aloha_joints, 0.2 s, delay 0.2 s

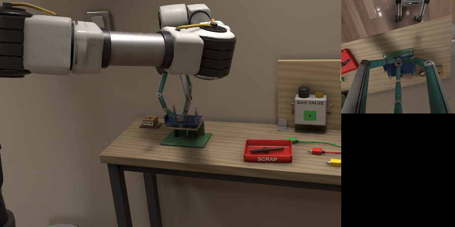R joints 74 39 -74 81 -103 93 160, 584 -169 97, -1 1 -100, 51 86 0, 23, tips 0 -17 199, 17 10 199, -15 9 199. Torso joints 421. Base. Camera -429 -867 597, 75 55 -37, 55 -83 -10
[1.289, 0.682, -1.286, 1.412, -1.806, 1.628, 2.793, 0.13, 0.000, -0.017, 0.199, 0.017, 0.010, 0.199, -0.015, 0.009, 0.199, 0.421, 0.000, 0.000, 0.000]

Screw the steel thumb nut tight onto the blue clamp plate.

[1.321, 0.689, -1.324, 1.419, -1.778, 1.614, 1.953, 0.16, 0.000, -0.020, 0.199, 0.018, 0.011, 0.199, -0.018, 0.011, 0.199, 0.421, 0.000, 0.000, 0.000]
